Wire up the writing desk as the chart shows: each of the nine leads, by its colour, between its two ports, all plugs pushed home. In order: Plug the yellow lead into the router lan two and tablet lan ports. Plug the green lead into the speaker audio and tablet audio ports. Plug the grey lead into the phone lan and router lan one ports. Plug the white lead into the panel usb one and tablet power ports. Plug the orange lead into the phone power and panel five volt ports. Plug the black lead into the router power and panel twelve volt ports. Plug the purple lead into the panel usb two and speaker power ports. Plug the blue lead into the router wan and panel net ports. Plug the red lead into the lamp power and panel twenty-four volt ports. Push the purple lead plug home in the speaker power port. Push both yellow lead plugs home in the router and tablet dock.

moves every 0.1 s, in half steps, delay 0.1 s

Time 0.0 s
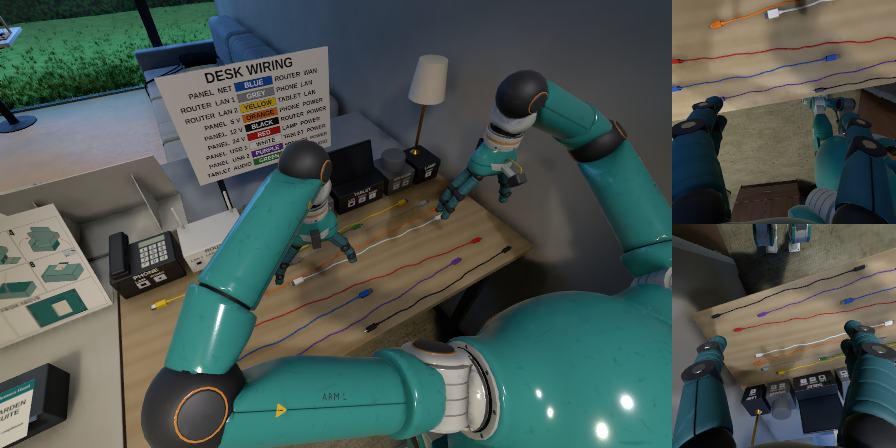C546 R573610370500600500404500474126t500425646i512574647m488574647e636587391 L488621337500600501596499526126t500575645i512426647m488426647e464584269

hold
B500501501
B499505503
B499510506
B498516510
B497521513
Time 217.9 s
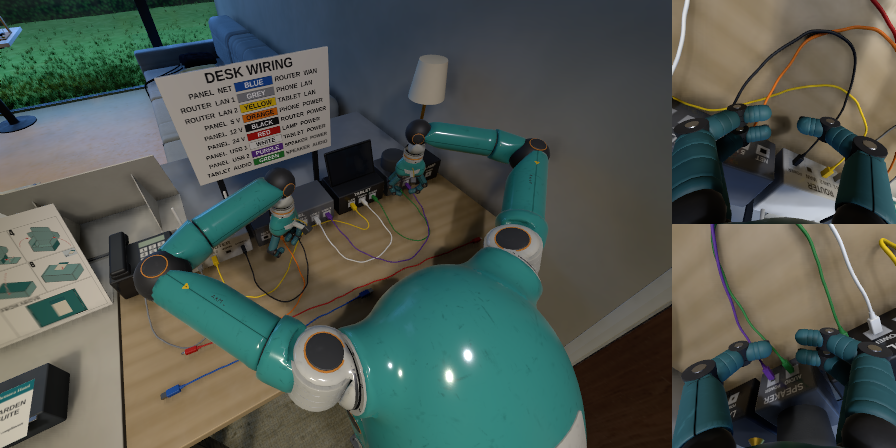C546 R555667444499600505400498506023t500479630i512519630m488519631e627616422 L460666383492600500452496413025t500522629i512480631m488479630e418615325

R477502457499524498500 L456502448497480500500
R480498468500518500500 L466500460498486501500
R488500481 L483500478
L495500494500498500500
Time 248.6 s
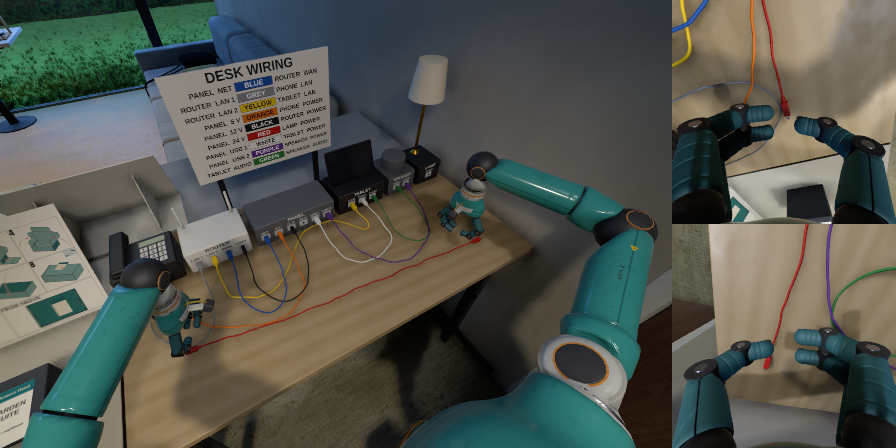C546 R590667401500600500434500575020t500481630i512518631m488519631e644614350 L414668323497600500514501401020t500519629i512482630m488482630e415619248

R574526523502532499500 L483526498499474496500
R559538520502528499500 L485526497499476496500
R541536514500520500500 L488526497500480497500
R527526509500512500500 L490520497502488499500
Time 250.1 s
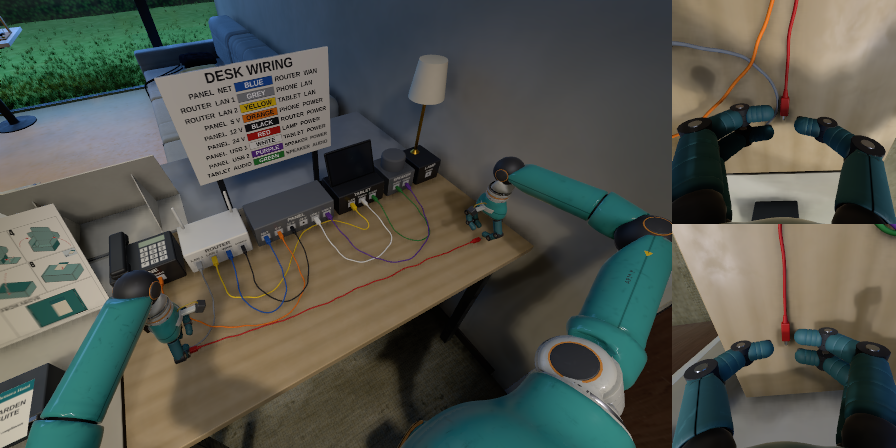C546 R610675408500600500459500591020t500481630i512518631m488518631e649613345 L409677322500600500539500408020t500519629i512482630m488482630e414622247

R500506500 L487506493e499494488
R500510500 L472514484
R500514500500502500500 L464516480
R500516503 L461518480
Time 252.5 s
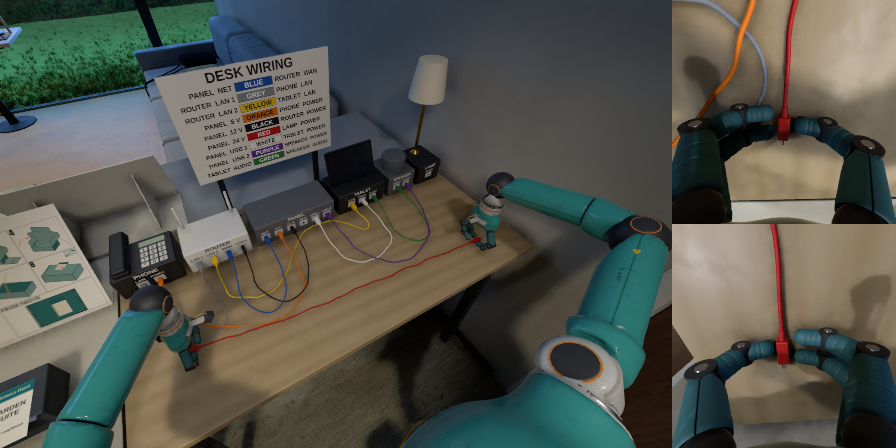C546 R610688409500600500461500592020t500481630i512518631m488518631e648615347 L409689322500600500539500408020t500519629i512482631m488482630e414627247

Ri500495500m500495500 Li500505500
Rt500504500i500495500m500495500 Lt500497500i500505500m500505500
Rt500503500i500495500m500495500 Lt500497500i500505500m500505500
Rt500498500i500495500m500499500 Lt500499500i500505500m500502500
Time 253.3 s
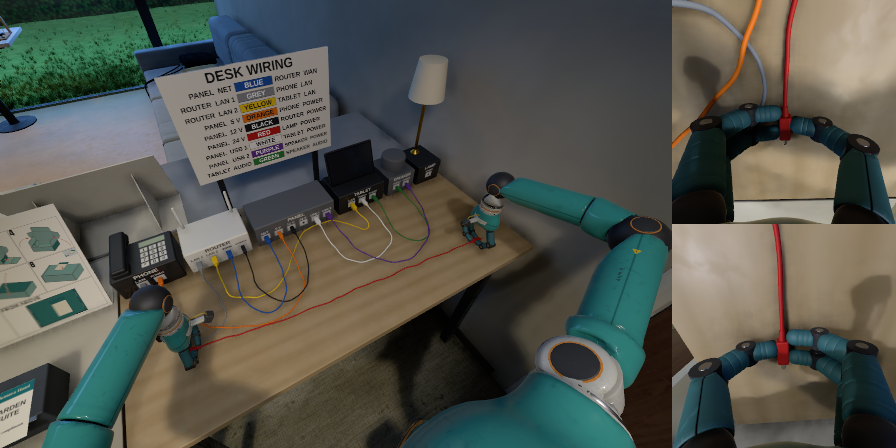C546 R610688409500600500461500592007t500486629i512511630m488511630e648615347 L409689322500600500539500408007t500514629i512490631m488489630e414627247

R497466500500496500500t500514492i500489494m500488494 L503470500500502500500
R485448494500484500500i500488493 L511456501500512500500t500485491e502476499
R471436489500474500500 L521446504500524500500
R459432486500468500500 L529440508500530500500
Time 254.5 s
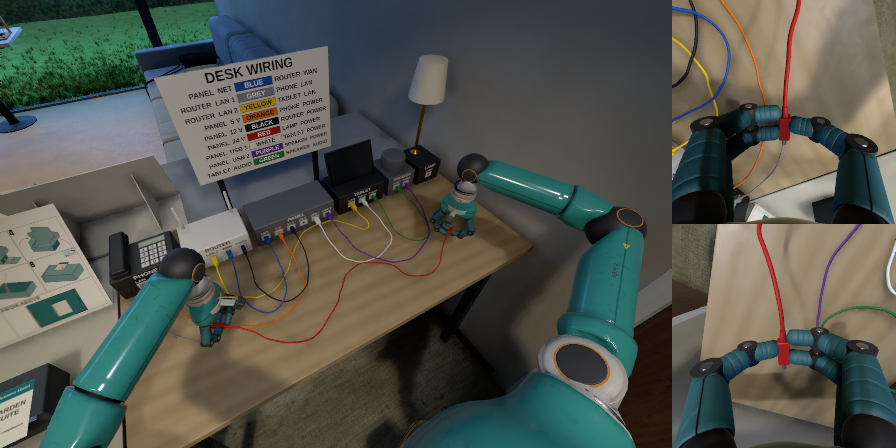C546 R579667398500600500416500554006t500487629i512511630m488511630e640615353 L434667327500600500487500401006t500513629i512489631m488490630e416619254

R426500474498468501500 L563500512500528500500e509500528
R440502478498476501500e463504521 L553502512499522498500e508502527
R455498485500484500500 L540500509500514497500
R475498491500492500500 L524498504502508499500
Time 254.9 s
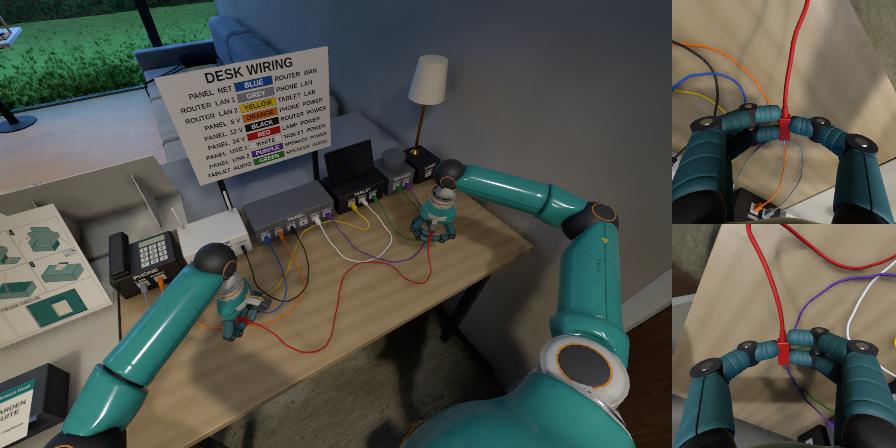C546 R564666393500600500406500535006t500487629i512511630m488511630e631616359 L446667330500600500469500405006t500513629i512489631m488490630e419618260

R492500496 L508500501
L500500500500500500500
R500502500
hold
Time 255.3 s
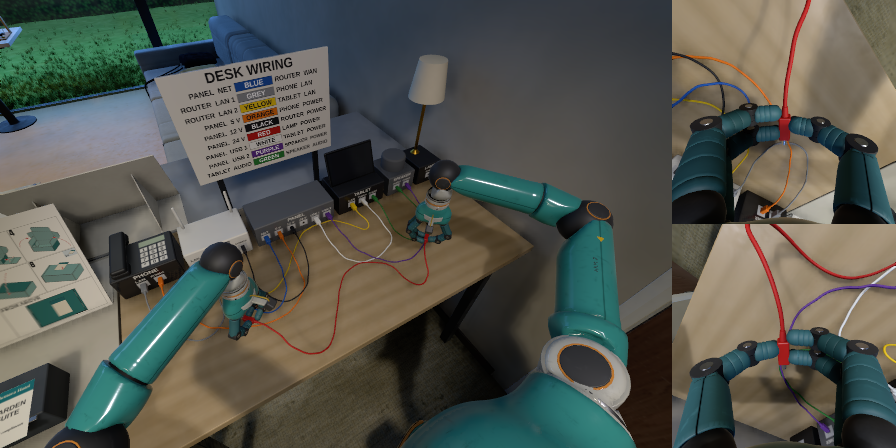C546 R562666392500600500406500533006t500487629i512511630m488511630e629616360 L448666330500600500467500406006t500513629i512489631m488490630e419618261

hold
B503499500
B512495500
B524489500
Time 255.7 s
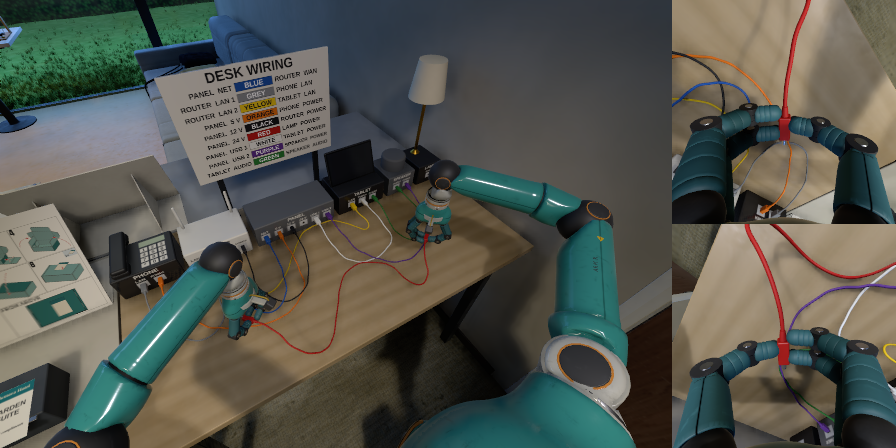C546 R562666393500600500406500533006t500487629i512511630m488511630e629616361 L448666330500600500467500406006t500513629i512489631m488490630e419618261

B535483500
B545479500
B552476500
B556474501
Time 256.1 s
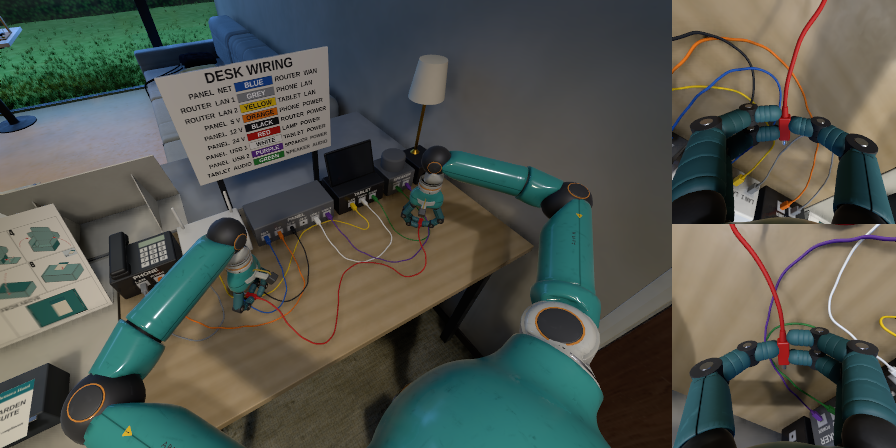C546 R561666411500600500406500533006t500487629i512511630m488511630e628616376 L447666348500600500467500406006t500513629i512489631m488490630e418619277

B556474501
B554475500
B549477500
B542480500
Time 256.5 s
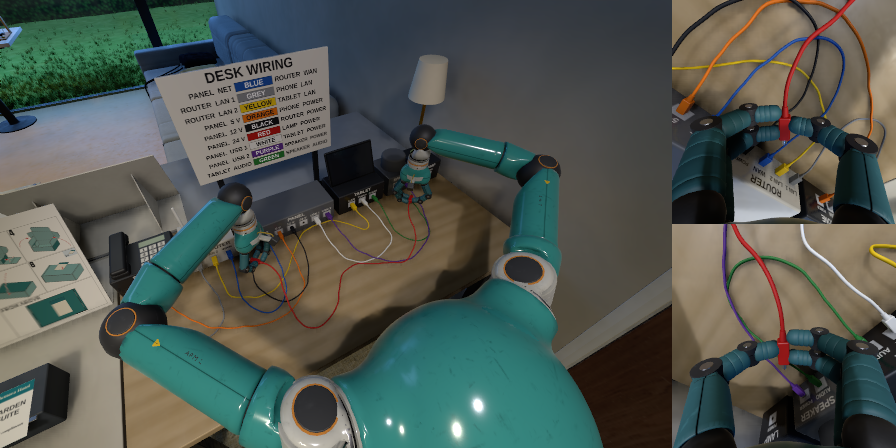C546 R558667438500600500406500533006t500487629i512511630m488511630e625616403 L444667375500600500467500406006t500513629i512489631m488490630e415619303

B532485500
B521491500
B509496500
hold
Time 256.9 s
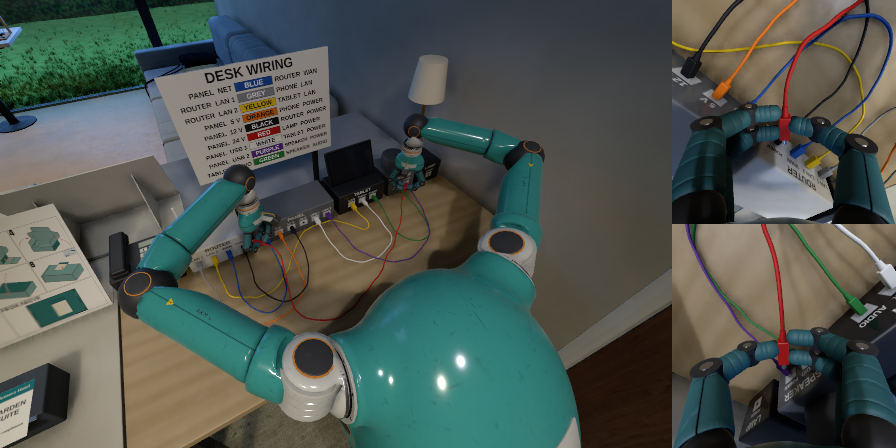C546 R557667452500600500406500533006t500487629i512511630m488511630e623616419 L443667390500600500467500406006t500513629i512489631m488490630e414618320

hold
hold
hold
hold
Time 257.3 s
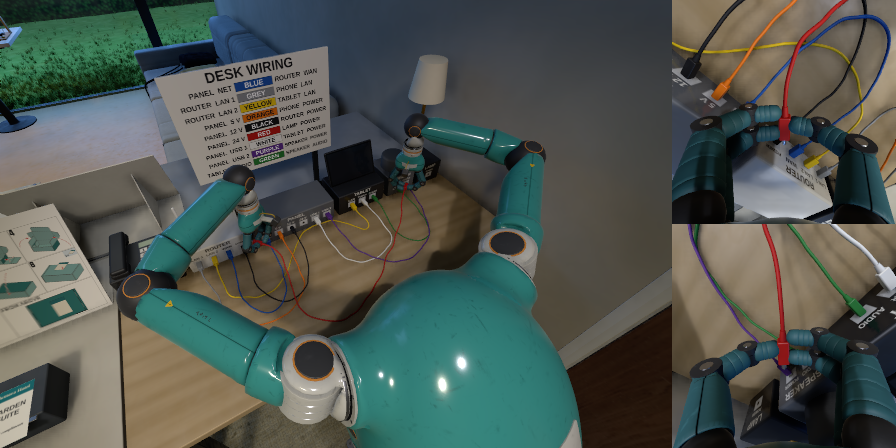C546 R557666451500600500406500533006t500487629i512511630m488511630e623616419 L443666389500600500467500406006t500513629i512489631m488490630e414618320

hold
hold
R517500509500492500500 L516500508500506500500
R536500517500482500500 L535500516500514500500
R555500525500474500500 L551498523500524500500
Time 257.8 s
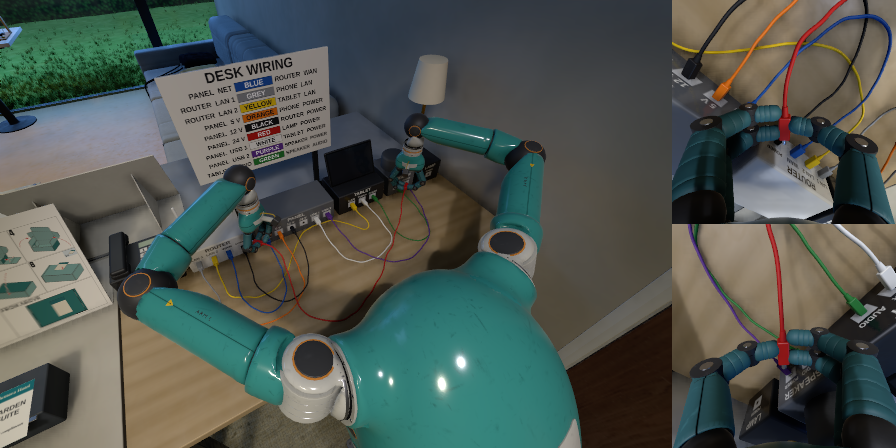C546 R558666452500600500405500530006t500487629i512511630m488511630e624616419 L444667389500600500465500406006t500513629i512489631m488490630e414619321

R565500531500466500500 L562498527500532500500
R570500534500464500500 L567500531501534502500
R570498534500462500500 L570502531501534502500
R572500533500462500500t500513493i500487492m500488493 L570500531500536500500
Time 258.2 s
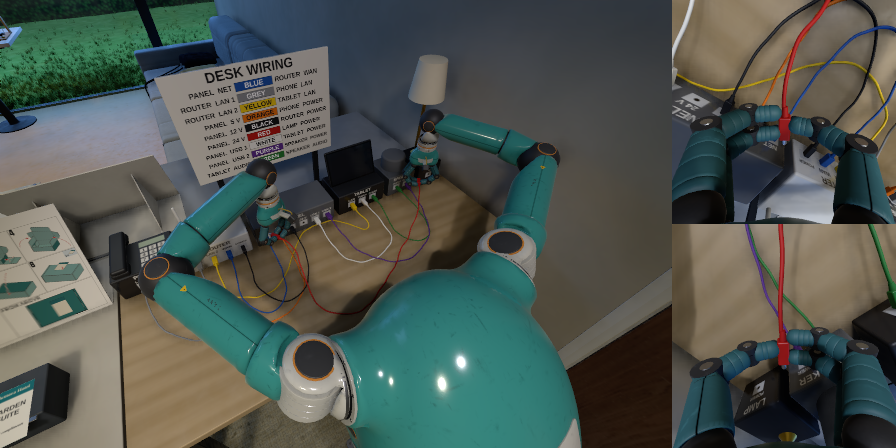C546 R571666458500600500400500508006t500487629i512511630m488511630e631615415 L457666395500600500446500416006t500513629i512489631m488490630e419620331

R572500533500462500500 L570500531500536500500e538494549
R570500534500462500500 L569502533500534500500
R567504537500462500500 L563508535503536500500
R555522538499462498500 L545530538503536500500
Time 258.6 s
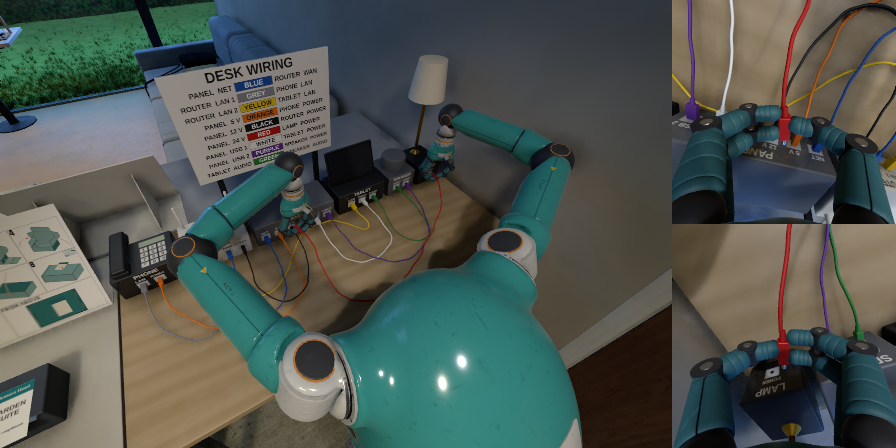C546 R587666466500600500402500479006t500487629i512511630m488511630e637614411 L472666402500600500426500433006t500513629i512489631m488490630e428619342

R538538542500462500500 L525548539500534500500
R512552539502470499500 L504558535500526500500
R493556533502480499500 L489554529502516499500
R485542527500488500500 L486540524
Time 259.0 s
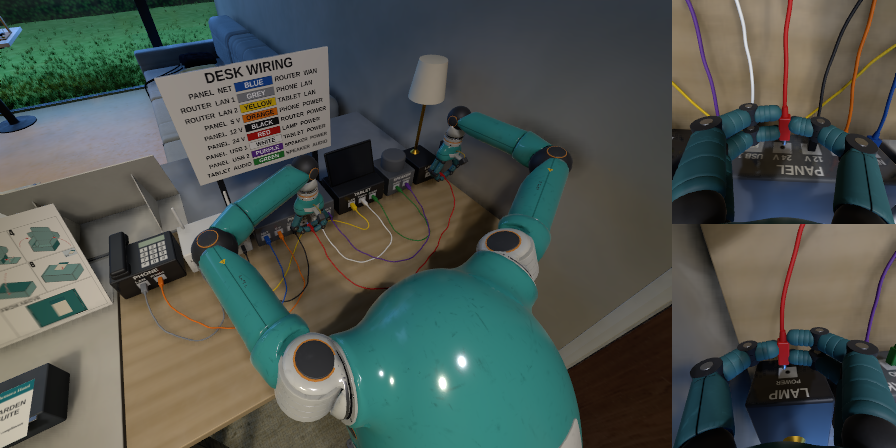C546 R595674474500600499411500455006t500487629i512511630m488511630e636617412 L478675410500600500412500453006t500513629i512489631m488490630e434624349

R486524521 L488522520501502502500
R491510512 L493508511
R498504504
hold
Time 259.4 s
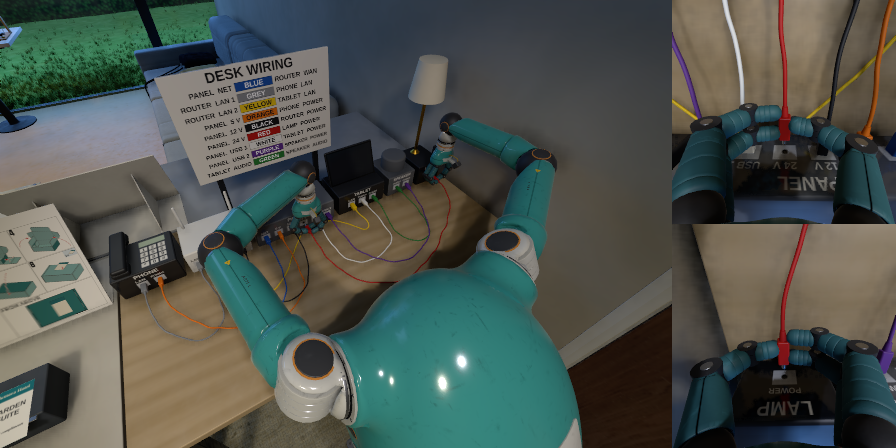C546 R592680479500600499413499450006t500487629i512511630m488511630e631621416 L476681414500600501410500456006t500513629i512489631m488490630e435628350

L500502500
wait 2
L500500500
R502500499
hold
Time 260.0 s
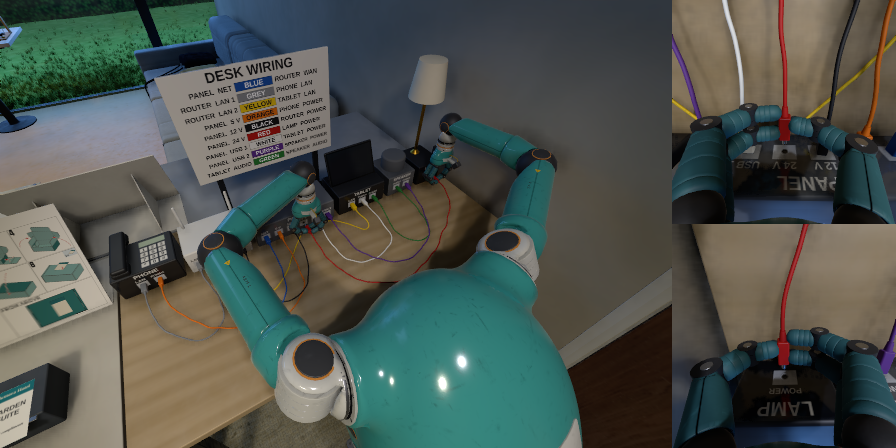C546 R592680479500600500413500450006t500487629i512511630m488511630e631621416 L476681414499600501410500456006t500513629i512489631m488490630e435628350

hold
hold
R497500505503500500500e498512501 L497500505e502510506
R493500511504500502500 L493500511499500498500e505510509
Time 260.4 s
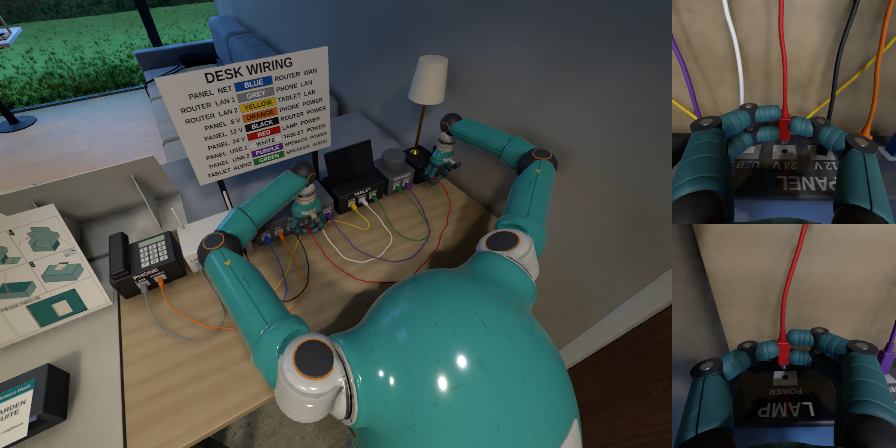C546 R593680479500600500413500450006t500487629i512511630m488511630e632621416 L476681414499600501410500456006t500513629i512489631m488490630e435628350

R491498512 L493500513
R493496513 L494498515
R491502512 L493502513
R494500512 L491502512
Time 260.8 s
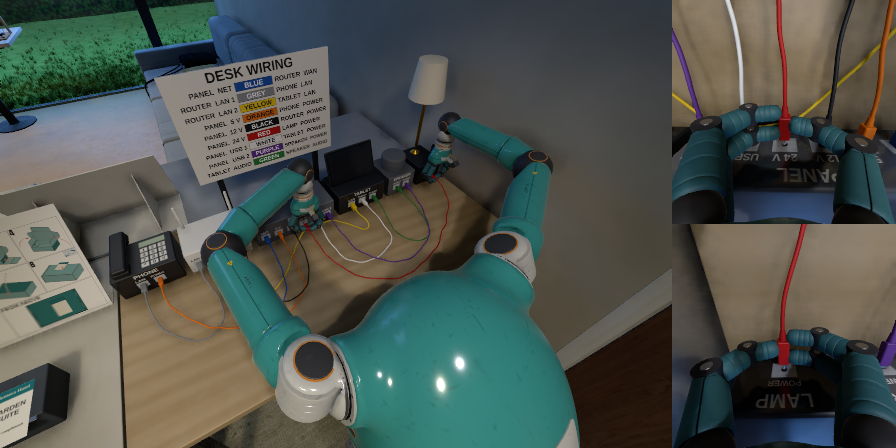C546 R591680482499600501413500450006t500487629i512511630m488511630e630623417 L474681417500600501410500456006t500513629i512489631m488490631e436629352

R496500508
L497502505
hold
hold
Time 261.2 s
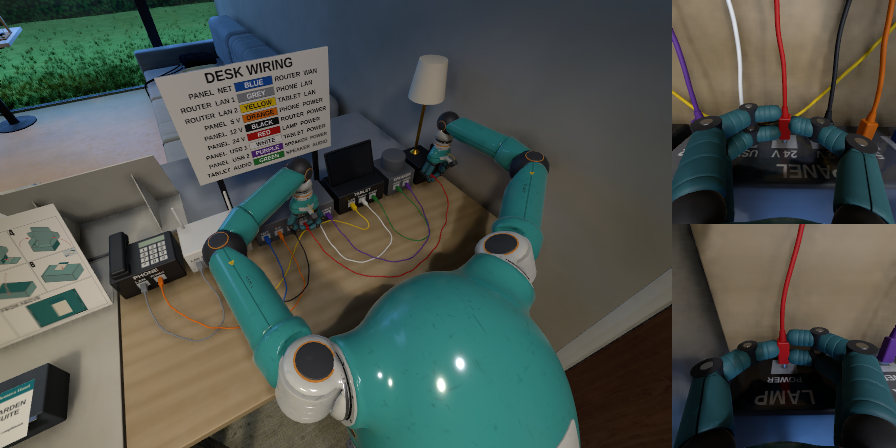C546 R590680483499600501413500450006t500487629i512511630m488511630e629624418 L474681418500600500410500456006t500513629i512489631m488490631e437629352

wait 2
R495498507 L495502509
R493498513 L491502515
R491500515 L491502517
R491500517 L489502519
L489502519
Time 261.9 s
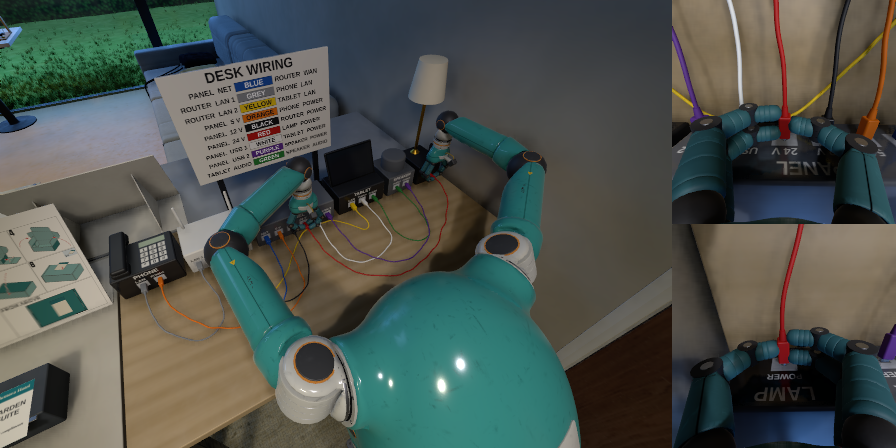C546 R590680483499600501413500450006t500487629i512511630m488511631e627624419 L473681418500600500410500456006t500513629i512489631m488490631e438629353

R493500513503500500500 L491504515
R498500504 L497504505
R502500496 L500504497
R500500497 L500504500498498501500
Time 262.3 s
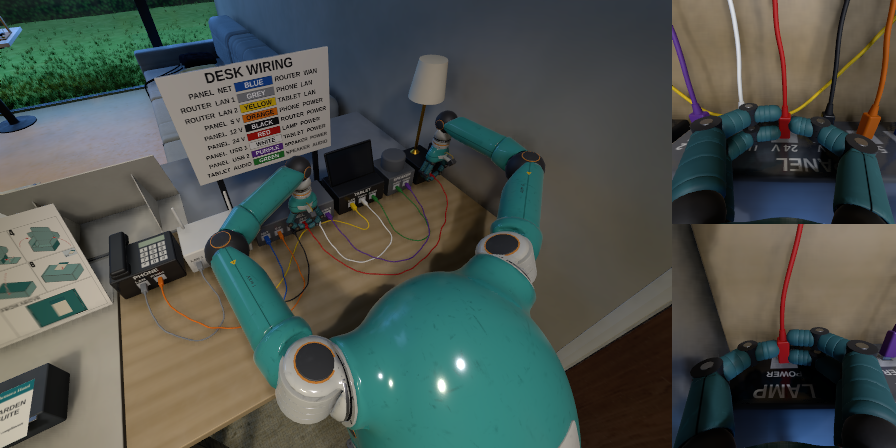C546 R590680484499600502413500450006t500487629i512511630m488511631e627624419 L473681419500600501410501456006t500513630i512489631m488490631e438629353

R498500501 L500504503
L498504504
hold
hold
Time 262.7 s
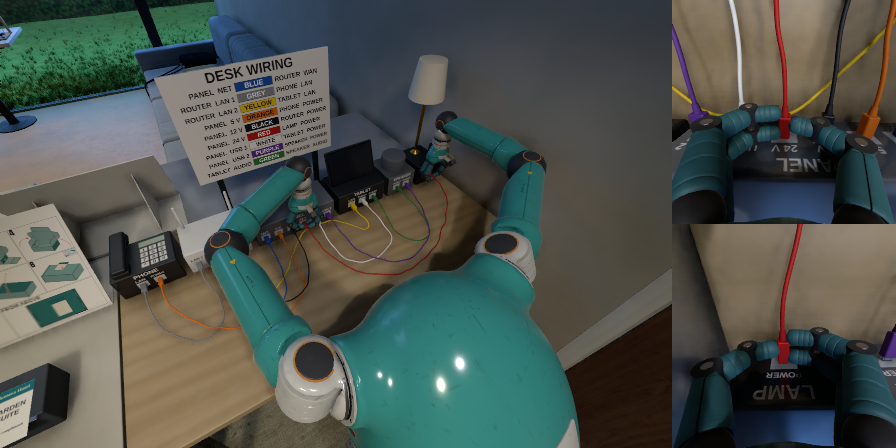C546 R590680484499600502413500450006t500487630i512511630m488510631e627624419 L473681419500600500410500456006t500513630i512489631m488490631e438629353

R497500505504500502500
R495500509508502504500
R494498512508502504500
R493498513
R494498512501500502500
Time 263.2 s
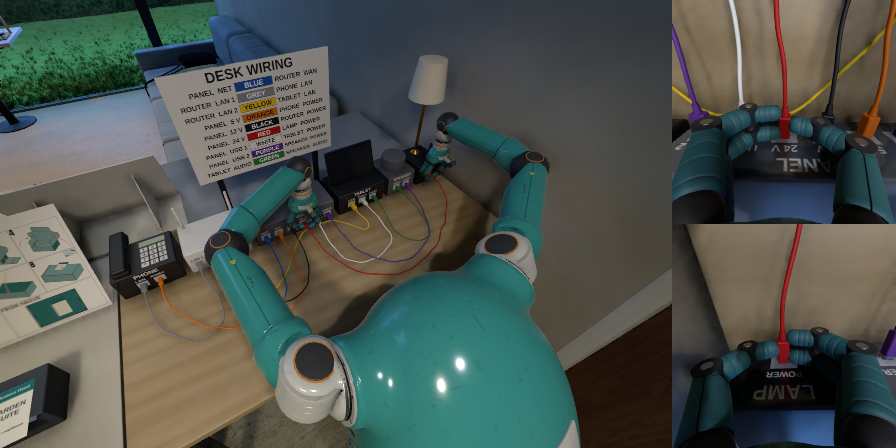C546 R589680484498600505413501451006t500487630i512511630m488511631e629624418 L473681419500600501410500456006t500513630i512489631m488490631e438629353

hold
R500498503
R503498495
R502498496
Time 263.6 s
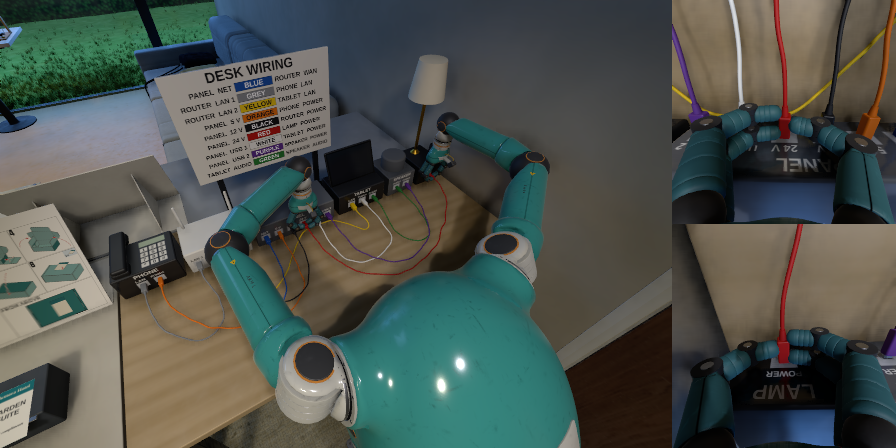C546 R589680484497600506413501451006t500487630i512511630m488511631e629624417 L473681419500600500410500456006t500513630i512489631m488490631e438629353

R498498501
hold
hold
Rt500510494i500490494m500491494 Lt500489493i500510495m500510495
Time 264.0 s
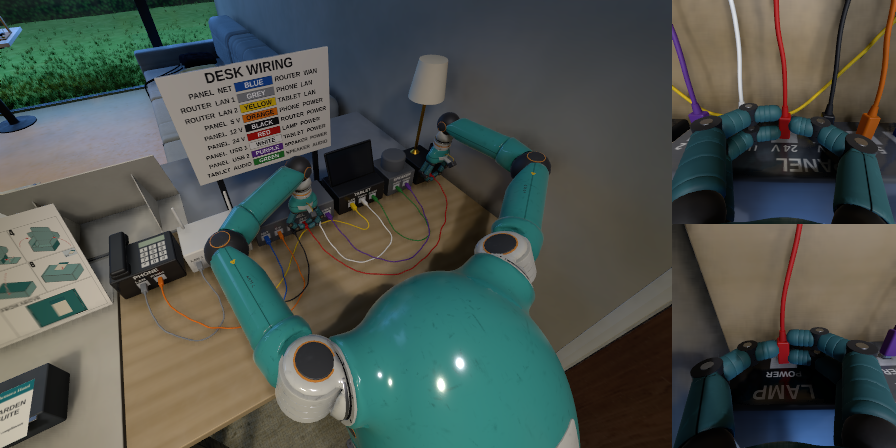C546 R589680484497600506413500451006t500487630i512511630m488510631e629624417 L473681419500600500410500456006t500513630i512489631m488490631e438629353

Rt500503498i500496498m500497498 Lt500496498i500504498m500503498
Rt500499500i500501500m500501500 Lt500501500i500499500m500499500
Rt500498500i500502500m500502500 Lt500502500i500498500m500498500
Rt500497500i500504500m500503500 Lt500504500i500496500m500496500
Rt500496500i500504500m500504500 Lt500505500i500495500m500495500
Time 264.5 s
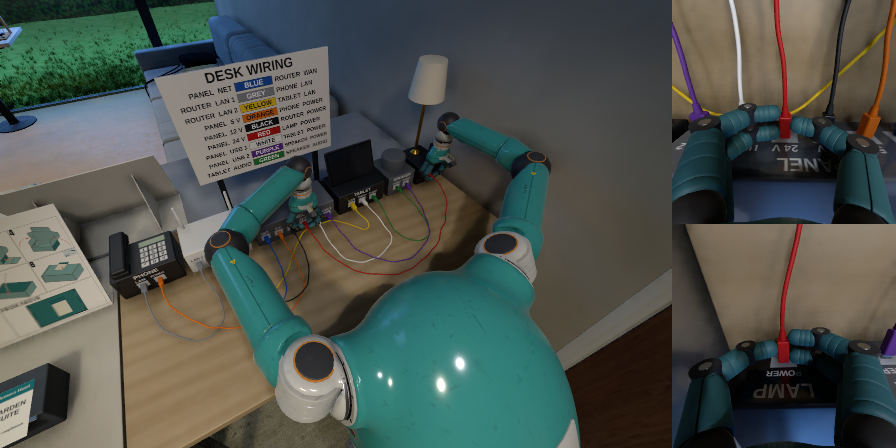C546 R589680484497600506413500451010t500485630i512512631m488512631e630624417 L473681419500600500410500456009t500515630i512488631m488489631e438629353

Rt500493499i500507500m500508499 Lt500506501i500494500m500492500
Rt500496499 Lt500506501m500492500
Lt500505501m500492500
Rm500502500 Lt500504500
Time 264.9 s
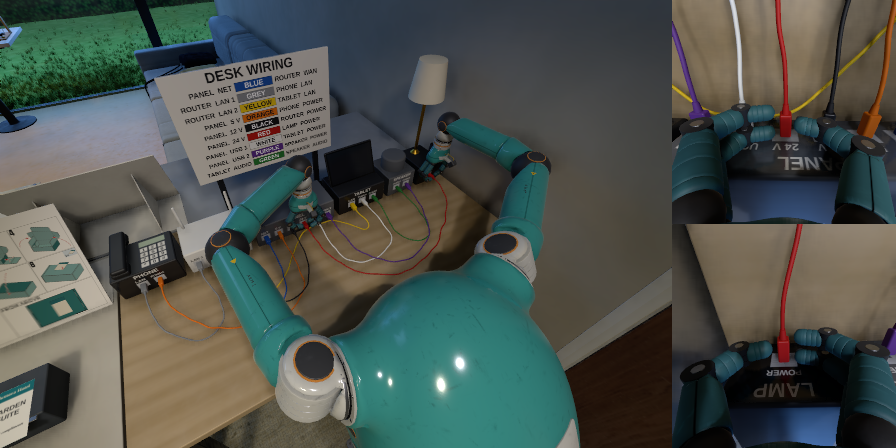C546 R589680484497600506413500451022t500479629i512518631m488519630e630624417 L473681420500600500410500456019t500519629i512482631m488483630e438629353

Rm500500501 L499502498
R500494500m500499500 L500486497m500497501
R500486500m500499500 L502464493t500502501
R502476499 L507438479t500499501m500502501
